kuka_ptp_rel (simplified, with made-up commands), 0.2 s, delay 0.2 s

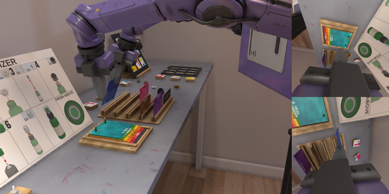R joints 107 55 70 109 -76 -86 15, 554 -239 1008, 34 -6 -94, 85 -40 33, 1. L joints 109 -3 52 47 -6 -88 125, 594 -35 1028, -13 -27 -96, 91 -42 0, 0. Torso joints 791. Base. Camera 554 752 1273, -11 -94 -32, -99 11 -1

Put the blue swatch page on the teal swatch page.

R: PTP_REL {A1 -1.09, A2 -4.67, A3 -2.13, A4 2.68, A5 -9.93, A6 -3.56, A7 11.36}
R: GRIP(0.2)
